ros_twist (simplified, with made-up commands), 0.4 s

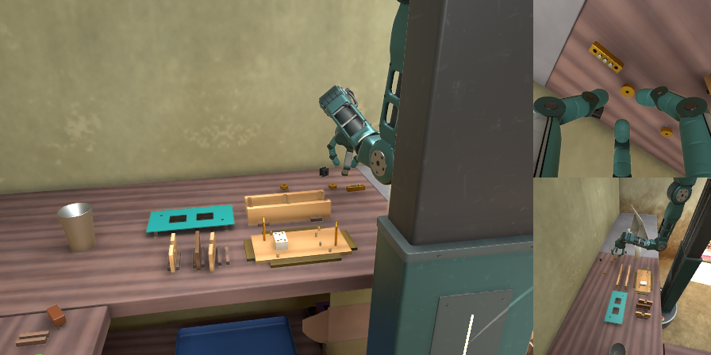R 457 0 91, 36 1 -93, -21 98 -6, 36, tips 0 -26 152, 23 13 152, -23 13 152. Base. Camera -621 358 534, 91 -11 -39, -13 -99 -3

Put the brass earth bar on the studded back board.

twist: {linear: {x: 0.046, y: -0.088, z: -0.093}, angular: {x: -0.16, y: 0.69, z: 0.71}}
gripper: {position: 0.037}
thumb: {thumb_x: 0.000, thumb_y: 0.000, thumb_z: 0.000}
index: {index_x: 0.000, index_y: 0.000, index_z: 0.000}
middle: {middle_x: 0.000, middle_y: 0.000, middle_z: 0.000}
cmd_vel: {linear: {x: 0.000, y: 0.000}, angular: {z: 0.000}}
